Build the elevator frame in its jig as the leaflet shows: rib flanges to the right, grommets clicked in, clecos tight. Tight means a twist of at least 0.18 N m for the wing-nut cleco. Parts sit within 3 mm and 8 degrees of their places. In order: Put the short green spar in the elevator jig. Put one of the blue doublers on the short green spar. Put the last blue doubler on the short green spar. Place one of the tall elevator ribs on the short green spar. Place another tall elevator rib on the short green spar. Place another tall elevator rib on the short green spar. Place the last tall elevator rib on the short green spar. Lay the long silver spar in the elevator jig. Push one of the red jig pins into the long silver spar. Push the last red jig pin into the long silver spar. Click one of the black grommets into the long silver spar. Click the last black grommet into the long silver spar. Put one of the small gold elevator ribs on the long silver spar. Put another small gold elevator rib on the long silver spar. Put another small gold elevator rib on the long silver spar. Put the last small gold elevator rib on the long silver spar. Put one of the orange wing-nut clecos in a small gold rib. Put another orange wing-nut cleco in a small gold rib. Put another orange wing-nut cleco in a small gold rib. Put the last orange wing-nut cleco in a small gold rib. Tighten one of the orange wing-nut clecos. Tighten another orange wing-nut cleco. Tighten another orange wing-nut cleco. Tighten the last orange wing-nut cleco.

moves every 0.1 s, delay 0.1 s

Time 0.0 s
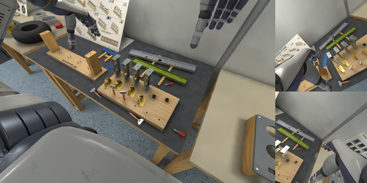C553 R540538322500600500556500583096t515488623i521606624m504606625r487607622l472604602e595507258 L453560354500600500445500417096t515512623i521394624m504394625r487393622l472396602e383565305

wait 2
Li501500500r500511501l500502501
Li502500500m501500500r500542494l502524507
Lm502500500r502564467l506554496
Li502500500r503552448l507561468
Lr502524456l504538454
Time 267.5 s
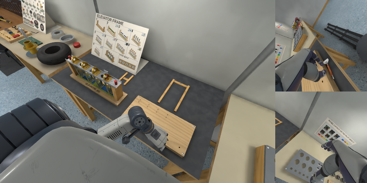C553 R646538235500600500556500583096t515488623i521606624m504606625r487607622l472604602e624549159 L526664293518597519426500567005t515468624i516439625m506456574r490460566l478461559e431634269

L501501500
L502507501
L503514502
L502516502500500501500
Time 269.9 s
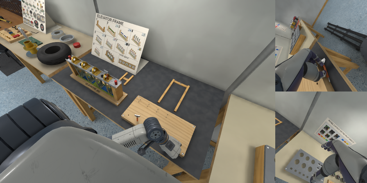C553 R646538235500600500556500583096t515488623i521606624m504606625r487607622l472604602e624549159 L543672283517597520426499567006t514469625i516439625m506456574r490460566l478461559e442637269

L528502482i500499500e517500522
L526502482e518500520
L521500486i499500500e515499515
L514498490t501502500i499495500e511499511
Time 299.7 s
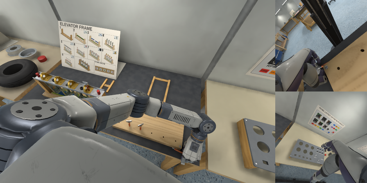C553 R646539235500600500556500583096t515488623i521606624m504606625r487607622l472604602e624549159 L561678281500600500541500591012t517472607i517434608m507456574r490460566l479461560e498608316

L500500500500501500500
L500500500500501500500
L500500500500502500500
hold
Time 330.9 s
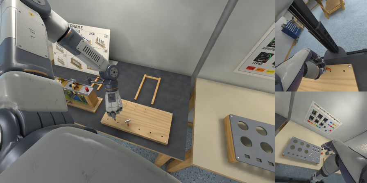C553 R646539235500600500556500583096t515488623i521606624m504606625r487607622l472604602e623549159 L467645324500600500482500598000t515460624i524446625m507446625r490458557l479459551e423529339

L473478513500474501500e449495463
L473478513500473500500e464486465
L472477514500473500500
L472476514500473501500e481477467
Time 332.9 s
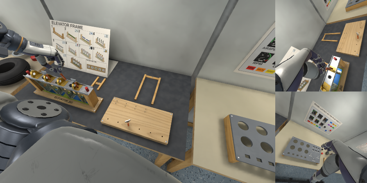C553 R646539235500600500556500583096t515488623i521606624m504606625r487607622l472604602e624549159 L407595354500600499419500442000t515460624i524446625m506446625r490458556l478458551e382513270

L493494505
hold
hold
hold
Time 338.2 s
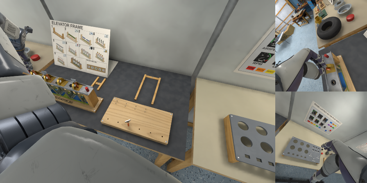C553 R646539235500600500556500583096t515488623i521606624m504606625r487607622l472604602e624549159 L342619385509600499599491494000t515461624i524446625m506446625r490457556l478458551e404526326

L500504500
L500502500
L500500500
hold
hold
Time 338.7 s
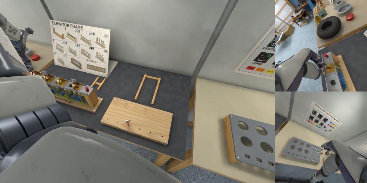C553 R646539235500600500556500583096t515488623i521606624m504606625r487607622l472604602e623549159 L342621385509600499599491494000t515461624i524446625m506446625r490457556l478458551e404527326

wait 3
Lt501493498i499504499m500504498
Lt500498500i500501500m500501500
Lt500502500i500499500m500498500
Lt500503500i500496500m500496500
Lt500507500i500493500m500493500r500500501l500500501
Lt500511500i500490500m500491500r500502503l500502504
Lt500508500i500493500r500503504l500501503
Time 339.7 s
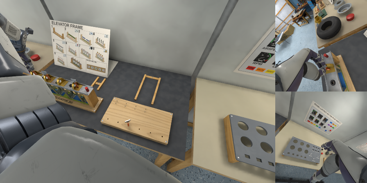C553 R646539235500600500556500583096t515488623i521606624m504606625r487607622l472604602e624549159 L342621385509600499599491494010t515466624i524440625m506440625r490457557l478458551e404527326

Lt500504500r500502507l501502505
Ll500500503
Lr500500504l500500503
Lr500500502l500500502
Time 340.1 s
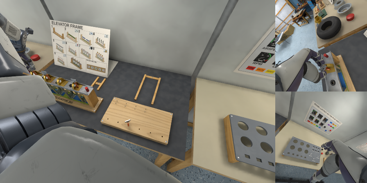C553 R646539235500600500556500583096t515488623i521606624m504606625r487607622l472604602e623549159 L342621385509600499599491494022t515472624i524435625m506435625r490460564l478460557e404527326

Lr500500502
hold
Ll500500501
hold
hold
Ll501501501
L500500501
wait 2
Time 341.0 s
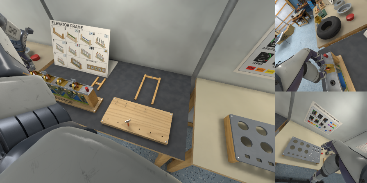C553 R646539235500600500556500583096t515488623i521606624m504606625r487607622l472604602e623549159 L342621385509600499599491494022t515472624i524435625m506435625r490460566l479461560e404527326

L501487498500504500500
L502474494500509500500i500499500
L506464488500519501500
L511463481500528501500
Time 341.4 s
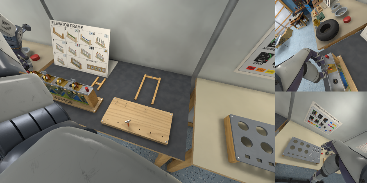C553 R646539235500600500556500583096t515488623i521606624m504606625r487607622l472604602e624549158 L343614383509600498598491484022t515472624i524435625m506435625r490460566l479461560e404522323

L521470478501532500500
L530480477501534500500
L537489478500535500500e495471459
L541494479500535500500e491479457
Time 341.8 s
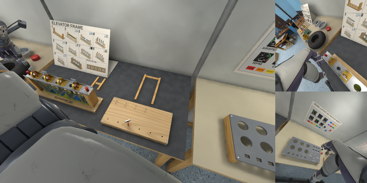C553 R646539235500600500556500583096t515488623i521606624m504606625r487607622l472604602e623549159 L353602375506600495580493440022t515472624i524434625m506435625r490460566l479461560e403504308

L544497479500534500500
L546498479501534500500
L548499478501535500500
L548500478500535499500
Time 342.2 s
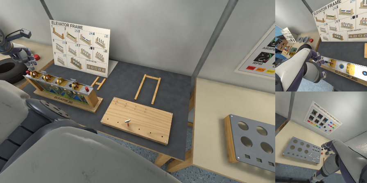C553 R646539235500600500556500583096t515488623i521606624m504606625r487607622l472604602e623549159 L372601365502600494540494409022t515472624i524434625m506435625r490460566l479461560e398497288

L547501478500535499500
L547501479500535499500e472533454
L548500479500535499500
L548500479500534499500
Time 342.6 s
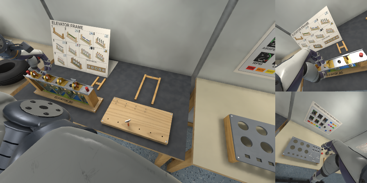C553 R646538235500600500556500583096t515488623i521606624m504606625r487607622l472604602e624549159 L392601356499600495490495401022t515472624i524434625m506435625r490460566l479461560e386506267

L548500479500534499500
L548500478500535499500
L548500478499536499500
L548501479499535499500
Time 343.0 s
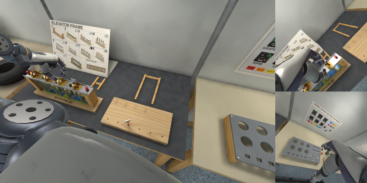C553 R646538235500600500556500583096t515488623i521606624m504606625r487607622l472604602e624549159 L412600346497600497442496418022t515472624i524434625m506435625r490460566l479461560e379521256

L548502479499535499500e492520511
L546504479499535499500e493517518
L546508480499535499500
L544512481499534499500
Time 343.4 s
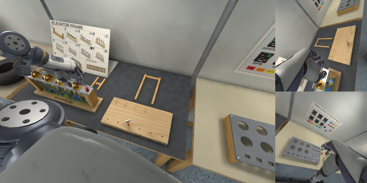C553 R646539235500600500556500583096t515488623i521606624m504606625r487607622l472604602e623549159 L433602337497600499409496458022t515472624i524434625m506435625r490460566l479461560e375530260

L543516482499534499500
L542519483500535499500
L543524483500535499500
L541527484499534499500
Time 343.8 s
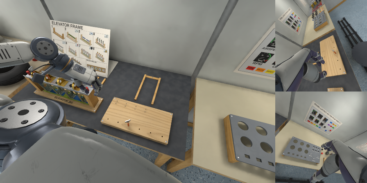C553 R646539235500600500556500583096t515488623i521606624m504606625r487607622l472604602e624549159 L451609330497600501400497508022t515472624i524434625m506435625r490460566l479461560e374538276

L541530485499534499500
L539532486499534499500
L538535486499534499500
L538538486499534499500
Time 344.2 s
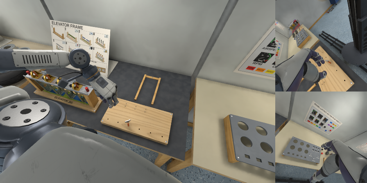C553 R646539235500600500556500583096t515488623i521606624m504606625r487607622l472604602e624549159 L468623323499600500417499556022t515472624i524434625m506435625r490460566l479461560e381547302

L536537488500532499500
L534535488500531499500
L527528490500525499500
L520520493500518500500
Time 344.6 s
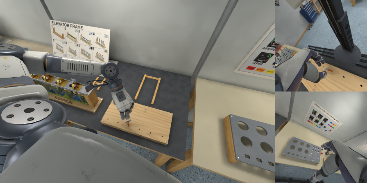C553 R646539235500600500556500583096t515488623i521606624m504606625r487607622l472604602e623549158 L483638318500600500452500588022t515472624i524434625m506435625r490460566l479461560e398563325

L510511496500509500500
L503503498
hold
hold
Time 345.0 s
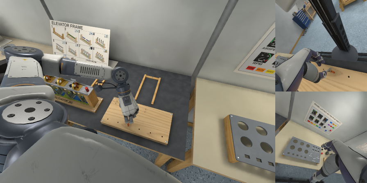C553 R646539235500600500556500583096t515488623i521606624m504606625r487607622l472604602e623549159 L487642317500600499463500593022t515472624i524434625m506435625r490460566l479461560e406569331

L500509501500500500500
L501518501
L501521501501501500500
L500519501
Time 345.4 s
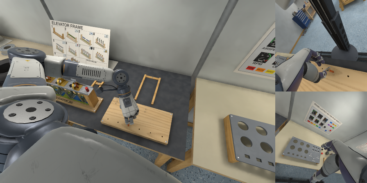C553 R646539235500600500556500583096t515488623i521606624m504606625r487607622l472604602e623549159 L487647317500600500463500593022t515472624i524434625m506435625r490460566l479461560e407570331

L500516500500500500500e505503503
L500513499
L500507500
hold
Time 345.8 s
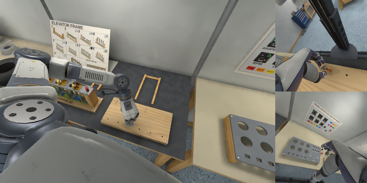C553 R646539235500600500556500583096t515488623i521606624m504606625r487607622l472604602e624549159 L488653317500600500463500593022t515472624i524434625m506435625r490460566l479461560e409572332

hold
L500500500t500495500i500505500m500504500
hold
Li500505500m500504500
Lt500496500i500505500m500505500
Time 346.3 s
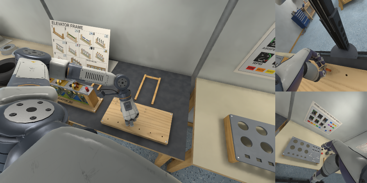C553 R646539235500600500556500583096t515488623i521606624m504606625r487607622l472604602e624549159 L488654317500600500463500593015t515468624i524438625m506438625r490460566l479461560e409573332

Lt500496500i500505500
Lt500496500i500505500m500505500
Lt500496500i500506500m500505500
Lt500496500i500506500m500505500
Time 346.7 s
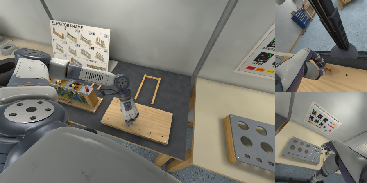C553 R646539235500600500556500583096t515488623i521606624m504606625r487607622l472604602e623549159 L488654317500600500463500593005t515464624i524444626m506443625r490460566l479461560e409573332

Lt500501500i500503500m500505500
Lt501496499i499502499m500501499
Lt501489496i499504498m500502498r500500498l500499498
Lt502483494i498506497m500503497r500500497l500500497
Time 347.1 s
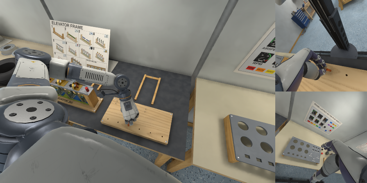C553 R646539235500600500556500583096t515488623i521606624m504606625r487607622l472604602e623549159 L488653317500600500463500593003t515464625i524447626m506446625r490460566l479461560e409573332

Lm500505497l501500497
Li498508497m500507497r500500497l501500497
Lr500500497
Ll500500498
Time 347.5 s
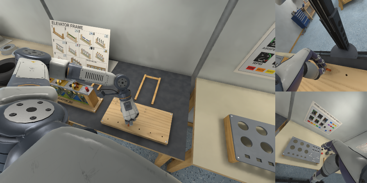C553 R646539235500600500556500583096t515488623i521606624m504606625r487607622l472604602e624549159 L488654317500600500463500593000t515461624i524446626m507446625r490460562l479461556e409573332

Lr500500497l500500498
L500497500
L500493500r500499497l500499498
L502487500
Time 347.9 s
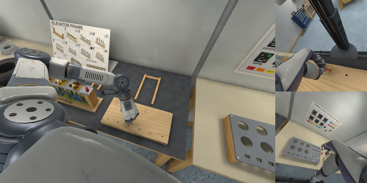C553 R646539235500600500556500583096t515488623i521606624m504606625r487607622l472604602e623549159 L488653317500600500463500593000t515461624i524447626m507446625r491460559l479461554e409572332

L506483499
L514479498i498507497r499499498l500499499
L523474497
L531471496
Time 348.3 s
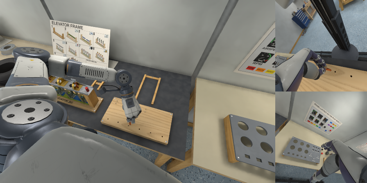C553 R646539235500600500556500583096t515488623i521606624m504606625r487607622l472604602e624549159 L492645316500600500463500593000t515461624i524447625m507446625r490459557l479459552e409571333

L535469495
L535468495r500498499l500499499
L533470495
L528475495e526495513
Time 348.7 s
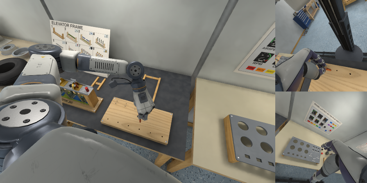C553 R646539235500600500556500583096t515488623i521606624m504606625r487607622l472604602e623549159 L506631314500600500463500593000t515461624i523447625m507446625r490457556l478458551e419571339

L521481497
L514487499
L506494499
hold
